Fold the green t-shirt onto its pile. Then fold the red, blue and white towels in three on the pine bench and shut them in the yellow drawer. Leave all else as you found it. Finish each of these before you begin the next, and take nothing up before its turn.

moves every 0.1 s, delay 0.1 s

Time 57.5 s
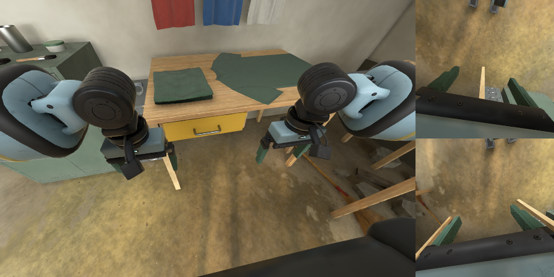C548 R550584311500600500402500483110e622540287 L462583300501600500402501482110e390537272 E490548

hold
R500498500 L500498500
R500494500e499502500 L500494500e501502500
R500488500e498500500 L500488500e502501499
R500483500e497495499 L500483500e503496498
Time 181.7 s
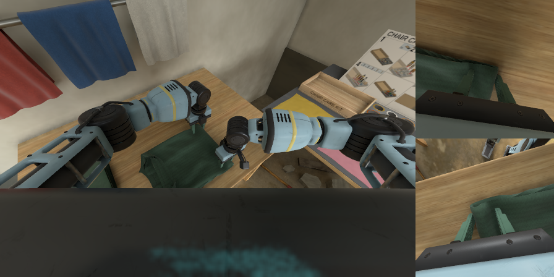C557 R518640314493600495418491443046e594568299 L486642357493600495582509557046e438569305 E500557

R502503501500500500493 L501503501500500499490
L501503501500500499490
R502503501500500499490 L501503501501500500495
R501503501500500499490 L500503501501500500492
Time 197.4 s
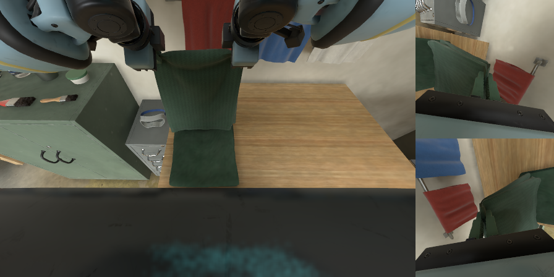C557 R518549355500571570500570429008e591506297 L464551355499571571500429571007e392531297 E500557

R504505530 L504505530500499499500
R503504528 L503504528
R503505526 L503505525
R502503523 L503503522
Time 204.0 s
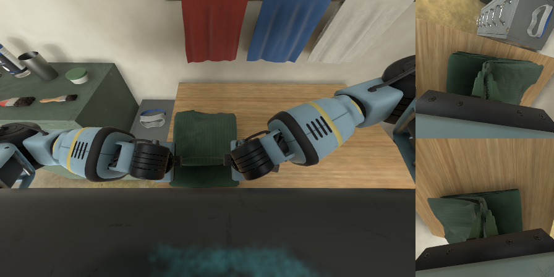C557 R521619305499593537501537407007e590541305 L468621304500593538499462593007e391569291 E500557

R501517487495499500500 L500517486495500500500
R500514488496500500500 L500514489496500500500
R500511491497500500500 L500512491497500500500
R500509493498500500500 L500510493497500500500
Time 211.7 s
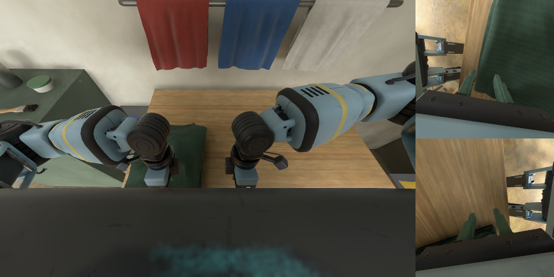C557 R522611281501597474501474403040e595540300 L468614281500597474499526597040e391568289 E500557

B521500500
hold
hold
hold
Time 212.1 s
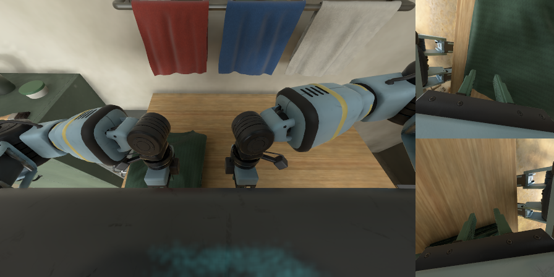C557 R522611281501597474501474403040e595540303 L468614281500597474499526597040e391568292 E500557

hold
hold
hold
hold
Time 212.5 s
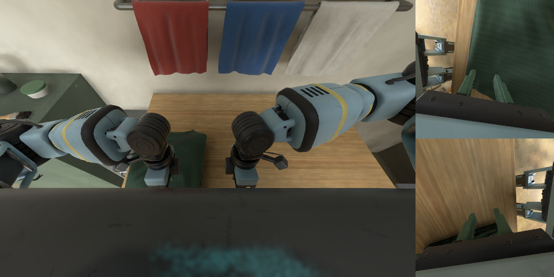C557 R522611281501597474501474403040e595540303 L468614281500597474499526597040e391568292 E500557

hold
hold
hold
R501501503501499500530 L498501503501501500530
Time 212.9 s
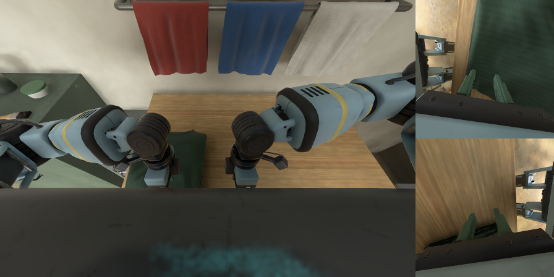C557 R522611281501597475501475403040e595540303 L468614281500597474499526597040e391568292 E500557

R502502506502498499500 L496502506502502501500
R504504513505497499500 L492504512505503501500
R506506519507496498500 L488505519507504501500
R508507527510494498500 L484506527509506502500
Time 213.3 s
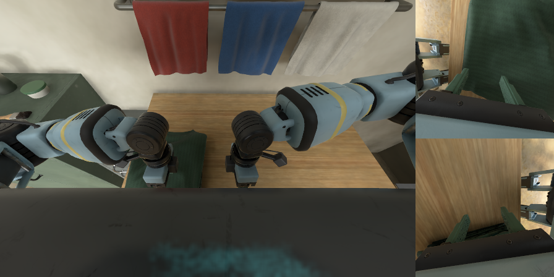C557 R523613285502598480504480402070e595539303 L465615285498598479502521598070e390567292 E500557

R508507533512493497500 L482506533512507503500
R509506539514491497500 L480505539514509503500
R509505543515490496500e498491501 L478504543515510503500
R509503544516490496500e497490501 L478502545516510503500
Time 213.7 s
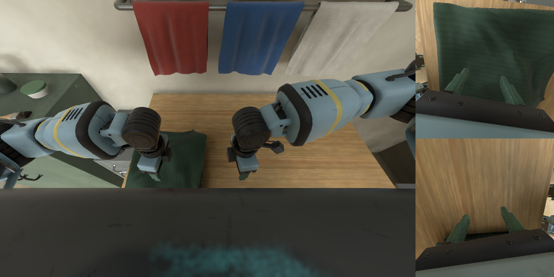C557 R526615300508600498515497401070e595538303 L457617300493600498513503599070e386564289 E500557

R507501545516490496500e497492501 L479499545516510504500
R506499545516490497500e497493500 L480497545516510504500
R505497545516490497500 L482496545517510503500
R503496544516490496500 L483495544517510503500
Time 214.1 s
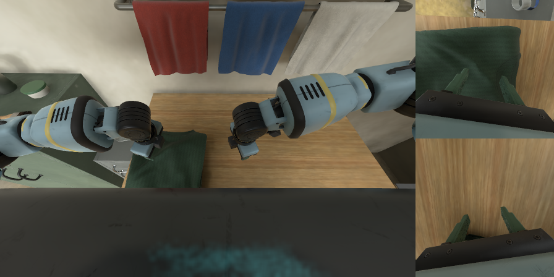C557 R529616319512597523530518406070e594534303 L448617320489597522528482594070e381560287 E500557

R502495543516490496500 L484493544516510504500
R500493543516490497500 L486492544516510504500e492492495
R499492542516490497500 L488491543516510503500e492492495
R498491541516490496500 L489490541516510503500
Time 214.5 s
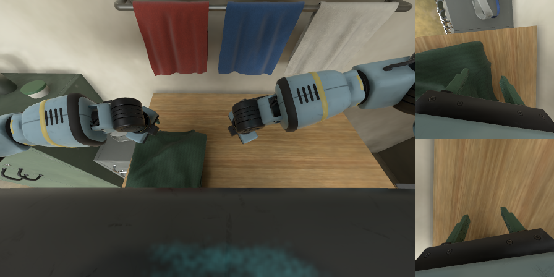C557 R530613338512588546544537418070e593533304 L441614339489588546543463582070e377557284 E500557

R497490540516490496500e494497502 L489490540516510503500
R496489539516490496500e494497502 L491489539517511503500
R494490537516490497500e495500502 L492489538517511503500
R493490534516489497500e495502502 L494489536516510503500
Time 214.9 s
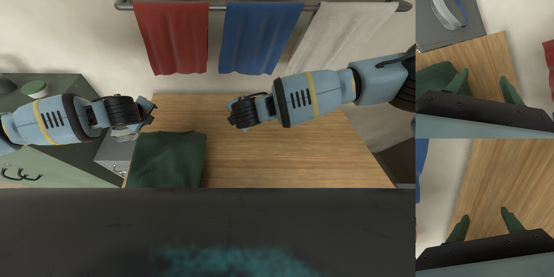C557 R529609355508574567558551436070e590532305 L437609356493574567557448563070e374555282 E500557

R492489533516490497500 L495489534516510503500
R491489532516490496500 L496490532516510503500
R490489530516490496500 L497490530516510503500
R489489528516489497500 L498489529516510503500
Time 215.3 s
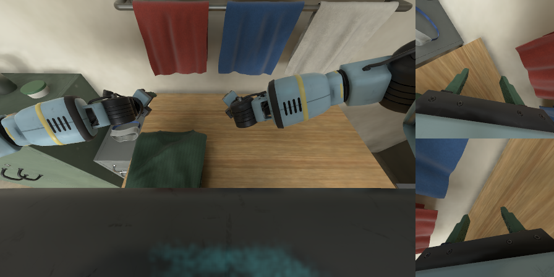C557 R525604370500556583569560459070e588533306 L434605370501556583568439541070e373556280 E500557

R488490526516489497500 L498490527517511503500
R487490524516490497500e499516501 L499490524517511503500
R486490522516490497500e499519501 L500490522516510502500
R486491519516490497500 L501491520516510502500
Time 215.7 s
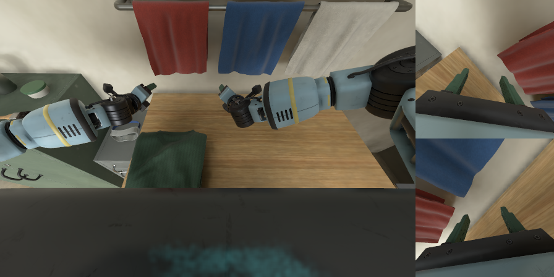C557 R520600381489535593576563485070e586538306 L434600381512535593576436514070e373560279 E500557

R485491517516490496500 L502492518516510503500
R485491515516490496500 L502492516517510504500
R485492513515490497500 L503493513516510503500
R486494509513491497500e496516500 L503495509514509503500
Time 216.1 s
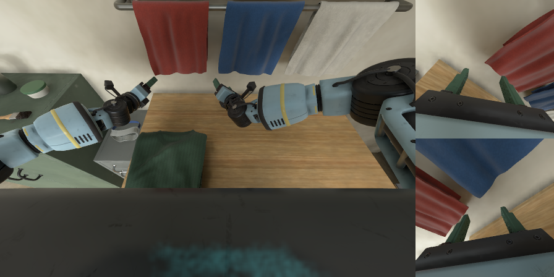C557 R514596388477514596580559511070e584544307 L434597389525514596579440488070e374567278 E500557

R488494506512492498500e499518498 L502494507512508502500
R490496505510493498500e499516498 L502495505511507502500
R491496504509494498500e497510500 L501496504510506502500e510524493
R492498502508495498500 L501499502509505502500e508516497
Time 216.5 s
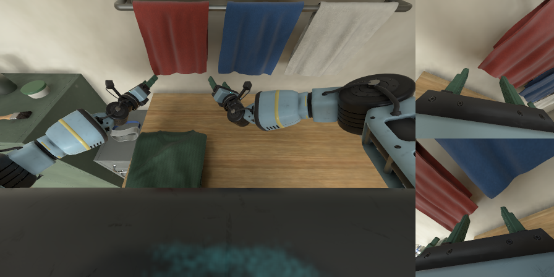C557 R509594392466499594580552529070e582551307 L435595392536499593579446469070e378578275 E500557

R492497502508495498500 L501497502509505502500
R492496502508495498500 L501496502509505502500
R491497502509494498500 L502498501510506502500
R489496501511493498500 L501497500511507503500
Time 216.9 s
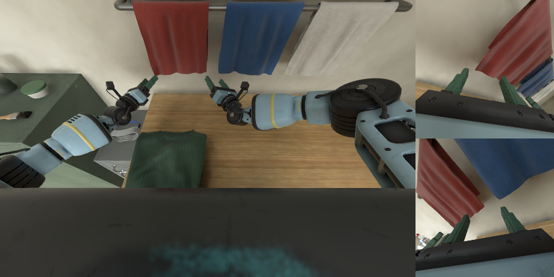C557 R505592392459489591579546541070e580554307 L435594393543488590578454457070e380580275 E500557

R489497500511493498500 L501497499510507503500
R490497499509494498500 L501497499509506502500
R494498499506496499500e498508499 L502498499506504501500
R497498499503498499500e502509498 L502498499504502501500
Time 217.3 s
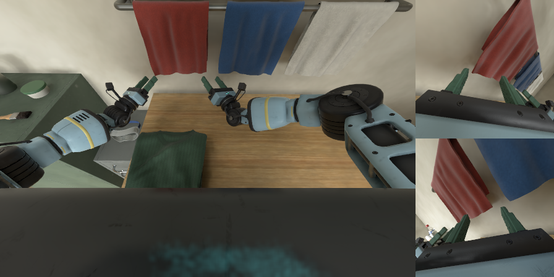C557 R501591392450477584576536555070e576557307 L436593392552478583574463444070e382576280 E500557

R499499499502499500500 L501499499502501500500
R500499499501499500500
hold
hold
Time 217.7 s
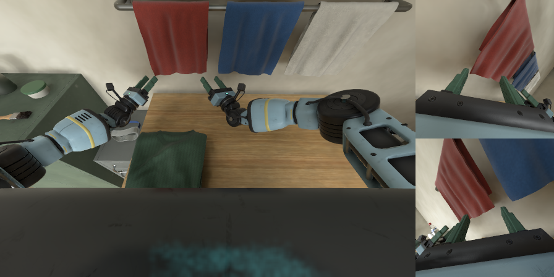C557 R501591392449476582575535557070e577560307 L436593392553476581573465442070e382576281 E500557

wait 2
R498498504 L500502504
R496497509 L502504508
R493496513 L504504512500500501500
R491496515500501500500 L506504515
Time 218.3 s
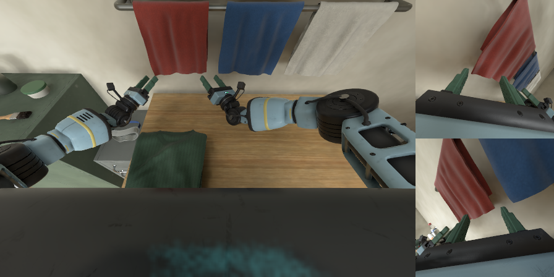C557 R500590394449476582575535557070e575560307 L436594394553476581574465442070e384576282 E500557

R491495516 L506502516
R491495515 L507501515
R492495515 L508498515
R492496514 L509497514500500500500
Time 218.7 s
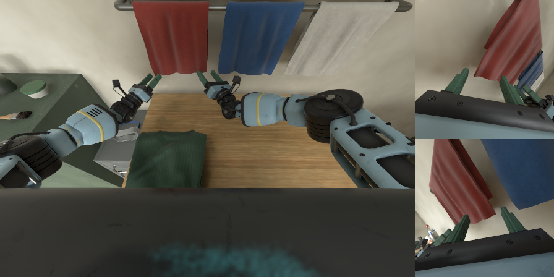C557 R496588400449476583575535556070e568560308 L439595400553476581574465442070e391576287 E500557

R493497511 L508496511
R495497508 L505496508
L503498504
hold
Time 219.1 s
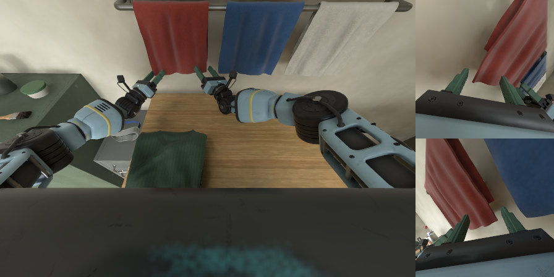C557 R493586405449476583575535556070e562561308 L442594405553476581574465442070e396575291 E500557

R500500500
hold
R500500500500500500475 L500500500500500500475
hold
R500500500
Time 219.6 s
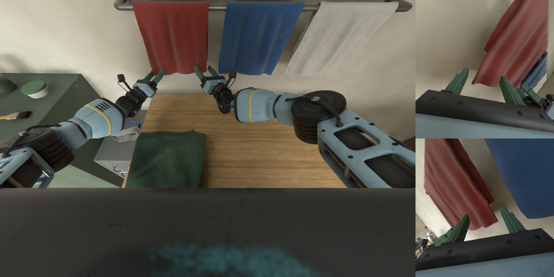C557 R493586406449476583575535556067e562561308 L442593405553476581574465442067e396575292 E500557

hold
R500500500500500500480 L500500500500500500480
hold
hold
